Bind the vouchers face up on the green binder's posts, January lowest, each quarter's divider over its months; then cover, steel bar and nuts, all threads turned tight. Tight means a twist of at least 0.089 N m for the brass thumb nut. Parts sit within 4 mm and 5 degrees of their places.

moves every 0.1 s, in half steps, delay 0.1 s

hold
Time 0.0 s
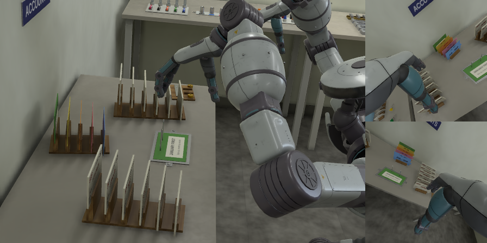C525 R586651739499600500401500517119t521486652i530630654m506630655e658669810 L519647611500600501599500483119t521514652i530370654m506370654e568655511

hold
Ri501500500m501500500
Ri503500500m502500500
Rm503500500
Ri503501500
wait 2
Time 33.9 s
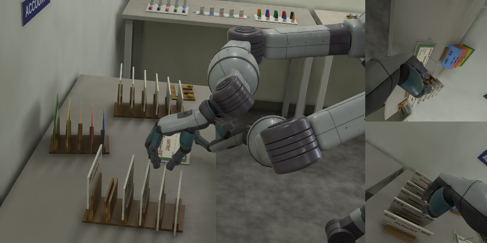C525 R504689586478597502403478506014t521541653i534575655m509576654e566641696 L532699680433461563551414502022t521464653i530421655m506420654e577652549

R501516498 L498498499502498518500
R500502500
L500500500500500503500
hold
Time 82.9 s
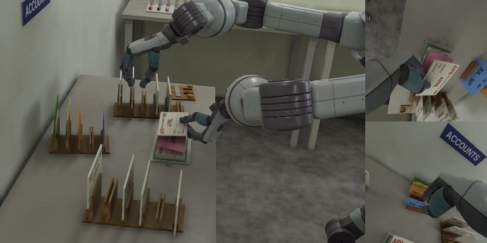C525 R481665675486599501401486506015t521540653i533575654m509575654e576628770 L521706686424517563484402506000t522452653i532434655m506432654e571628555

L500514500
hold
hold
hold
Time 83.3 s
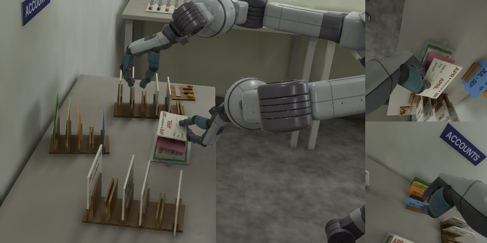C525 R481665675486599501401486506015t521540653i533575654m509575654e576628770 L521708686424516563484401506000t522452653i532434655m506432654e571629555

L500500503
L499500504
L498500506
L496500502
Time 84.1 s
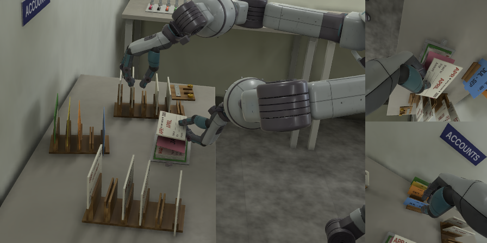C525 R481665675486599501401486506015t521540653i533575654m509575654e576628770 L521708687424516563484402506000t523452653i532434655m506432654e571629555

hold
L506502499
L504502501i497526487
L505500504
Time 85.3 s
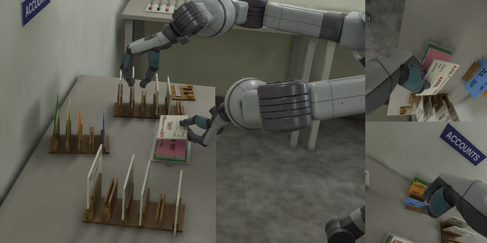C525 R481665675486599501401486506015t521540653i533575654m509575654e576628770 L522708686424517563484402506000t522452653i530433655m506433654e571629555

hold
hold
L498504499499502492500t503481493i499513495m500506497
L498506499497500483500t499500500i500501500m500501500
L497510500497500473500t500501500i500499500m500499500
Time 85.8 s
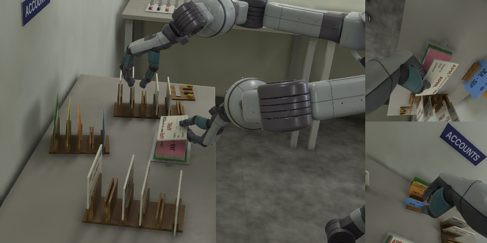C525 R481665675486599501401486506015t521540653i533575654m509575654e576628770 L521709686425519563481402507000t522452653i529433655m506433654e571626555

L499514502496500465500
L497514500496500460500t500500499i500500499m500499499
L498514499496500460500i500499500m500499500
L507514500498500469500t500504500i500495500m500495500
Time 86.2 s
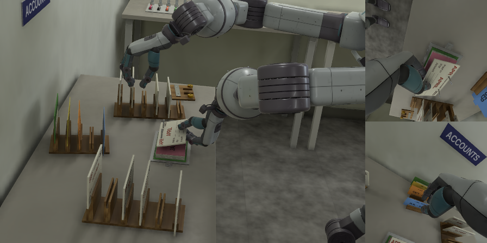C525 R481665675486599501401486506015t521540653i533575654m509575654e576628770 L521713686431537562458409508003t522455653i530431655m506431654e569616560

L516514499500500480500t500508500i500490500m500490500
R500500497 L521518498500500490500t500509500i500490499m500490499
R500502490 L525520496t500506500i500494500m500494500
R501504468 L527520497
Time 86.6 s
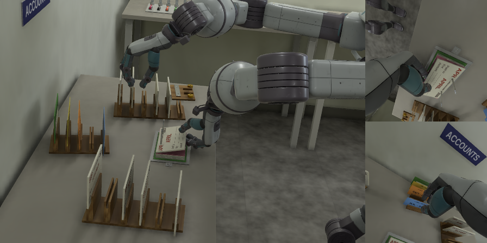C525 R481665675486599501401486506015t521540653i533575654m509575654e575629769 L524716686436546562448415509019t522462653i530424654m506421654e569616561

R501510444500500503500 L530518497e500508500
R501514412 L531506498i501495501
R500518394500500503500e467506419 L532488496i500499500
R501520382500500503500e465506408 L527480497500500507500
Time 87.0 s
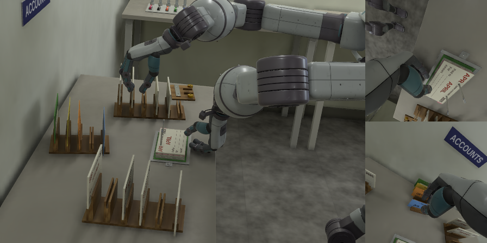C525 R481667662485599501401485506015t521540653i533575654m509575654e570630758 L531718686436546562448415509023t522464653i530420655m506420654e569616560

R501518382501500506500e469504406 L517478497501500516500i500501500
R502518384e473506404 L506480499501502526500
R502518384499500504500e476506399 L496480499503502534500
R502520384499502504500e480510397 L492482501505500538500
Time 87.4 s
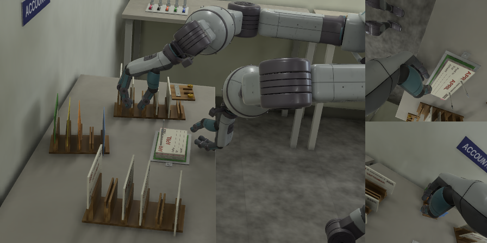C525 R481671639483599501402483506015t521540653i533575654m509575654e565631738 L533713685432538563459409509023t522464653i530421655m506420654e570619557

R501520382e486508396 L490482500505500541500
R502520384499500504500e488506390 L491482499505500541500
R502518384 L490480500505500541500
R502518384501500506500 L490482500505498541500
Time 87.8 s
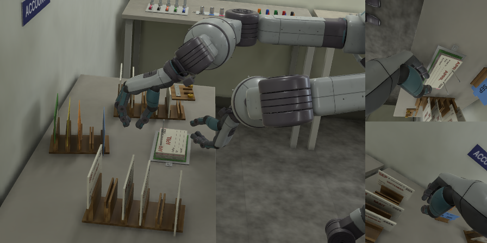C525 R481675615481598501402481507015t521540653i533575654m509575654e563632716 L531709685425516564484401507023t522464653i530421655m506420654e572630553

R501520385e506510386 L490482500504498542500
R503530394499500504500e508508393 L488484499504500542500
R502538408499500504500 L488484499504500542500
R501544437 L487484501504500542500e506548499
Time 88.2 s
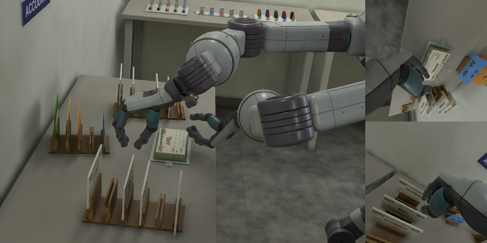C525 R482680593479598502402479507015t521540653i533575654m509575654e565635695 L528704685423494564512401505023t522464653i530421655m506420654e573641552

R500540466 L487484501502500541500
R500528490 L487484501504500540500
R498516499 L486486502504500540500
R499504502 L487484501505500541500
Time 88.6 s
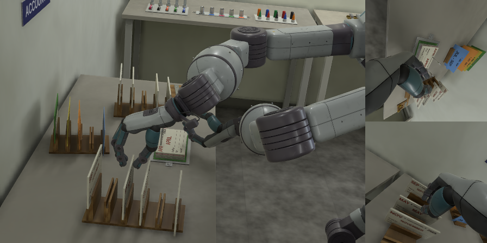C525 R482687587478597502403478507015t521540653i533575654m509575654e566638690 L526700685428472564539408503023t522464653i530421655m506420654e574649553

L488486499505500538500
L490490497503500530500e501524508
L493494500502500518500
L497496500500500510500
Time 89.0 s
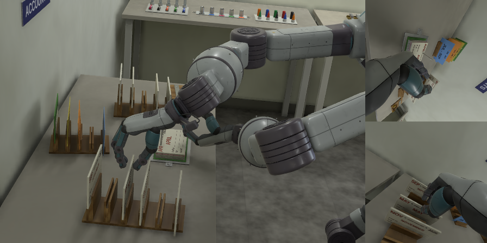C525 R482687586477597501403477507015t521540653i533575654m509575654e566638690 L524696685437455563559419501023t522464653i530421655m506420654e575654554

L500500500
hold
hold
hold
R500508500
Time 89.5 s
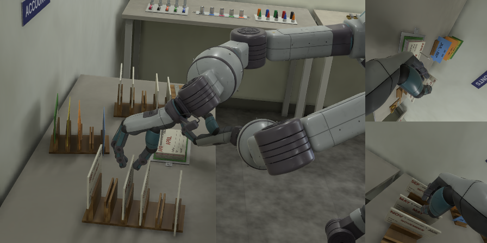C525 R482687587478597501403477507015t521540653i533575654m509575654e566638690 L524696685438453563561421501023t522464653i530421655m506420654e575654554

R499518502
R500530500
R500534500
R500532500
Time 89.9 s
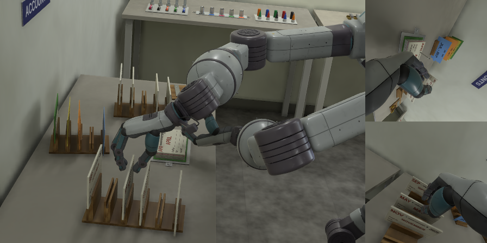C525 R482691587478597501403478507015t521540653i533575654m509575654e567641690 L524696685438453563561421501023t522464653i530421655m506420654e575654554

R500524500
R500512500
hold
hold
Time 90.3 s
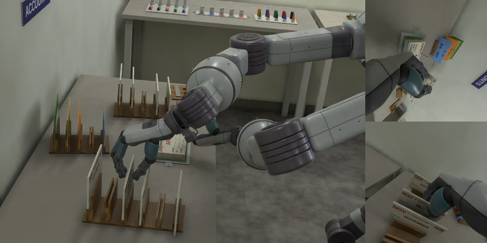C525 R482695587477597501403477507015t521540653i533575654m509575654e567643690 L524696685438453563561421501023t522464653i530421655m506420654e575654554

R497500500500500493500t500502500i501499500m500498500
R496500499499500484500t500506500i501496500m500495500
R494500501498500482500e502490487
R496500499497500483500t500505500i500496500m500495500
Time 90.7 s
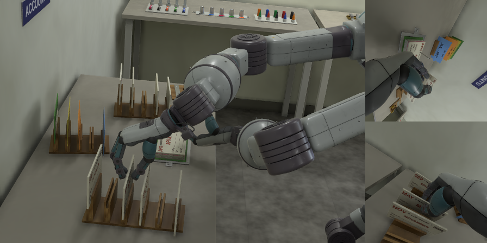C525 R481695587486599501401485507007t521544653i534572654m509571654e567643688 L524696685438453563561421501023t522464653i530421655m506420654e575654554

R497500500500500490500t500505500i500496500m500495500
R500500500t500505500i500496500m500495500
Rt500500499i500495500m500500499
Rt501508497i499498499m500496498
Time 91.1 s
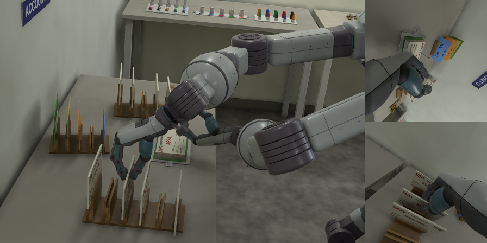C525 R481695587490599501401490507002t521546654i534569655m509569655e568642687 L524696685438453563561421501023t522464653i530421655m506420654e575654554

R500496500t502522492i497492497m499490495
R500488500t504535485i496487494m498484492
R500470503t505538482i496483492m498482490
R500452510 L500500500
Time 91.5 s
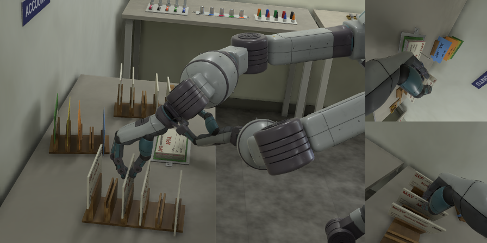C525 R481693587490599501401490507000t521549653i532568654m510568654e567641687 L524696685438453563561421501023t522464653i530421655m506420654e575654554

R500432524t505536483
R502422541e488458548
R504420560500500497500e487456567
R505428572499500494500e486444574
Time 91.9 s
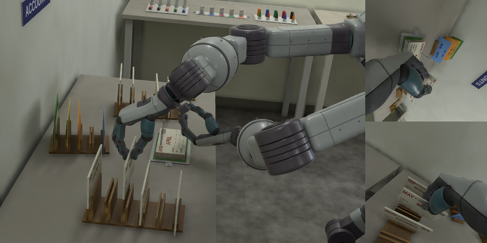C525 R482678594490599501401490507000t522549653i532568654m512568654e565633695 L524696685438453563561421501023t522464653i530421655m506420654e575654554

R509450587499500484500e489446583
R514472601499500477500e492464590
R517492610499500470500e497492594
R518500616499500467500e501504594
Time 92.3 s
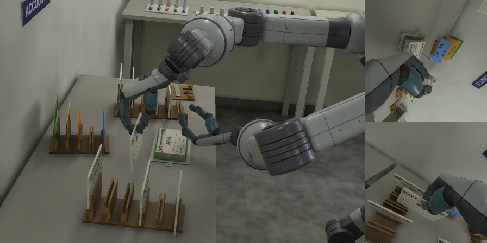C525 R485671613502600500400502507000t522549653i532568654m512568654e563627713 L524696685438453563561421501023t522464653i530421655m506420654e575655554

R518504619497500466500m495481490e503508591
R520506620497500466500e508510592
R521506618498498464500e509512580
R519506617498498464500m501483491e511510574
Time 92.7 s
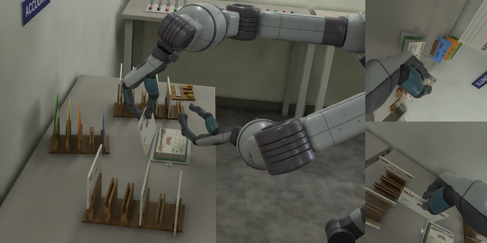C525 R490672636524597498403524506000t521549653i532569654m505567654e564628731 L524696685438453563561421501023t522464653i530421655m506420654e575654554

R519508617498500464500
R518508619498500464500
R521508618498500464500t503536483m496482490
R521508618497500466500e517510562
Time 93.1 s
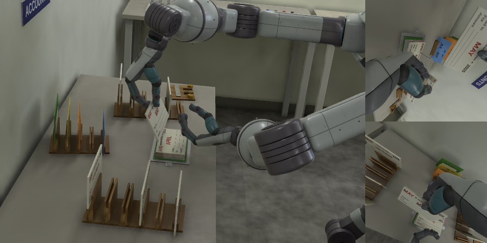C525 R494673659546589497411546506000t523549653i532569654m512567654e567631745 L524696685438453563561421501023t522464653i530421655m506420654e575654554

R521510618497500466500e516510556
R518508616497498466500e515506548
R518508602498498469500e514508539 L497498500
R514506584499500474500 L490494500
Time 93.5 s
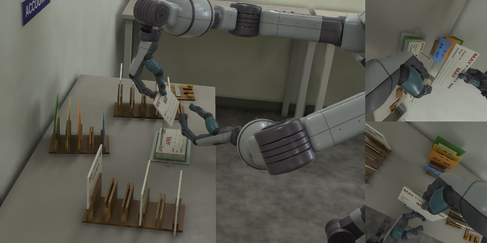C525 R499674682564577496423564504000t523549653i532569654m512567654e570633756 L524696685438453563561421501023t522464653i530421655m506420654e575654554

R510506551500500483500 L479486502500498500500
R504504525 L469478502
Rt501536483i498483493 L466472503
L467472501
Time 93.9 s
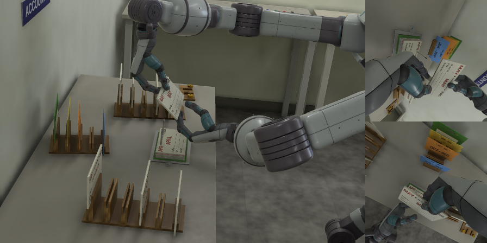C525 R501674689569572495428569504000t523549653i532569654m512567654e571634759 L518692686437453562561421502023t522464653i530421655m506420654e574652554

L476478502
L484486501
L493492500
hold
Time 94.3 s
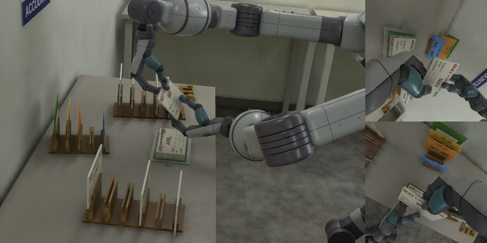C525 R500674689569572496428569504000t523549653i533569654m512567654e571634759 L515689686437453562561421502023t522464653i530421655m506420654e573649554

hold
Ri498484493m495481489
hold
L498504499502502504500t500497500i500504500m500503500
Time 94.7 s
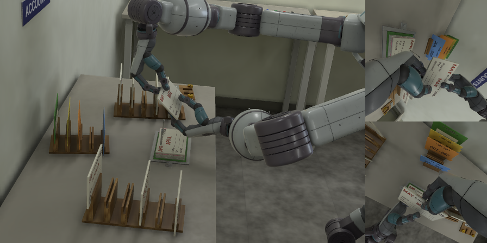C525 R500674688569572496428569504000t522549653i535568654m509567654e571634759 L515689686437453562561421502023t522464653i530421655m506420654e574649554

Ri496486494m498482490 L495508496507508510500t500496500i500505500m500505500
L495510494509510511500t500496500i500505500m500505500
L496508492509510509500t499496500i500506500m500505500
Rt501536483m495481489 Lt499496500i500505500m500505500
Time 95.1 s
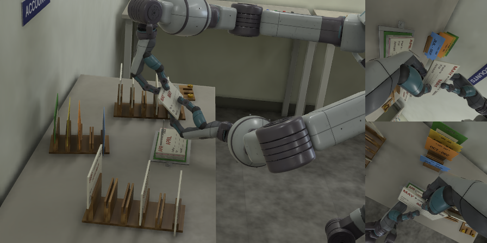C525 R500674688569572496428569504000t523549653i534569654m512567654e571634759 L514690685444447563566425495013t522460653i530427655m506426654e575653552

L501502498502504501500t500496500i500506500m500505500
Lt500496500i500506500m500505500
Lt500496500i500506500m500505500
Ri497485494m498482490 Lt500496500m500505500
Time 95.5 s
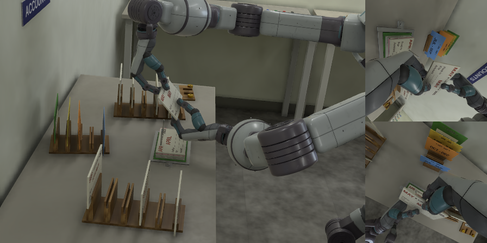C525 R501674689569572496428569504000t522549653i534569654m509567654e571634759 L514690685445446564566425493003t521456653i530433655m506432655e576653551

Lt501493498i500505498m500502499
Lt502479492i499514493m500505496
Rm505486492 Lt504466485i499522489m501509494
Lt505464483i499524488m501511494
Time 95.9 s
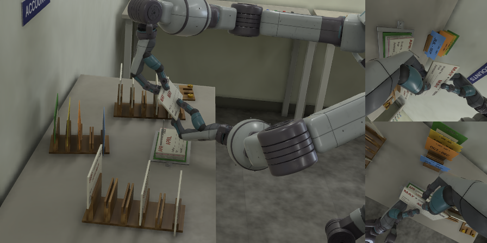C525 R501674688569572496428569504000t521549653i534569654m504567654e571634759 L514690685445446564566425493000t521453653i529435654m506433654e576653551

Rt501527488i497488495m503489494 Li500525488m501512494
Rt499509497i499496499m496495498 Li501525488
R500498500503502500500t499499500i499500500m494499500 L500500500499498502500
R500498500501500498500 L500500500
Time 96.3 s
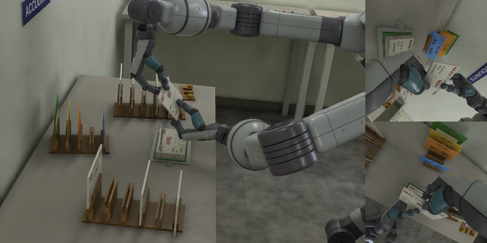C525 R501674689569572496428569505000t521548653i534570655m504568655e571634759 L514690685445446564566425493000t521453652i530435655m506433654e576653552

R497498500t500499500i500501500m498500500 L502500501500500500500e498496503
R490494503m499501499 L506506499501502498500e500496500
R483486507500500503500t500497499i500504499m500504499 L510510500501502496500
R474480523500498510500t500493499i500506499m501508499 L516516499499500487500
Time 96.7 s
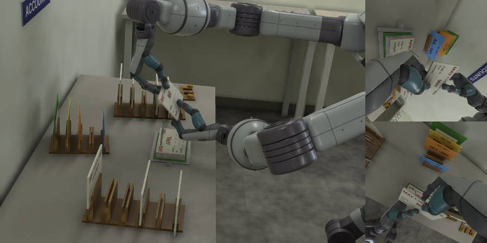C525 R499673689569572496428569505004t521546653i534571655m503570654e570633757 L515691685445446564565425493000t521453652i530435655m506433654e576653552

R465482542499498519500i500505500m503508500 L517516500498498479500
R461488568499498529500t500496500i500502500m504504500 L516516502495498469500
R458496586500496537500i500500501m504500501 L512514504492498463500
R459500598500496542500i500499500m503499500e542498589 L510512503492498460500
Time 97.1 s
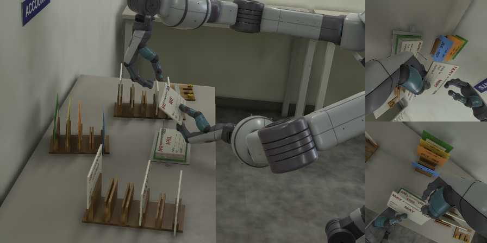C525 R490671701556583497417556503016t521540653i534576654m507576654e574631766 L518695685435459564550413496000t521452652i530435655m506433654e575649551

R459502598500496542500m502499500 L510512503492498460500e487440505
R460502597500496542500 L512512501492498460500e487436508
R460502594500496542500 L510508503492498460500e487432511
R460504597500496542500 L509512501492496460500e487434515
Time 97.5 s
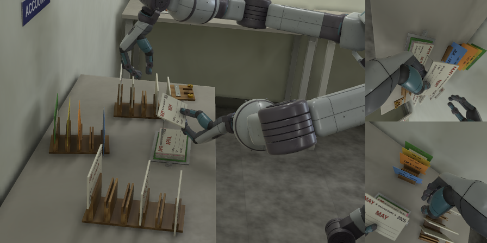C525 R481671720531595499405531500015t521540653i534575654m509575654e583632783 L520698685426482564524403500000t521452652i530435655m506433654e573637552

R460506597500496542500 L508514503492498460500
R460506597500496542500 L506512505494498461500
R460508597500496542500 L505510504493498465500
R460510597500496542500 L503506502496498475500
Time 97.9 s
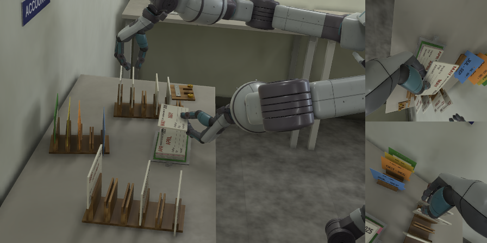C525 R471672739503600499400503497015t521540653i534575654m509575654e594637796 L521702686423504563498400504000t521452652i530435655m506433654e571625555

R462516594500496542500e558530554 L502504501496500485500
R470528577500496534500
R478538555499498526500
R486542529499498514500
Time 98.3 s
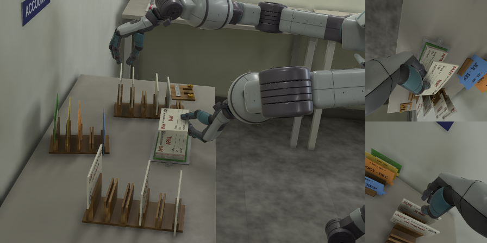C525 R464677754480598499402480494015t521540653i534575654m509575654e603643804 L522703686423510563491401506000t521452652i530435655m506433654e571621556

R493532513
R497516500500500503500
hold
hold
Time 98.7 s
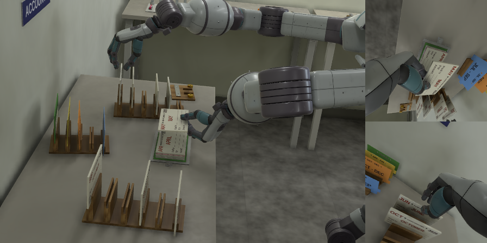C525 R463681756477597498403477494015t521540653i534575654m509575654e604646805 L522703686423510563492401506000t521452652i530435655m506433654e571621556

hold
hold
R500508500 L498504499501500496500
R499516502501500498500 L497508498501502491500
R499528502 L497512498501502488500
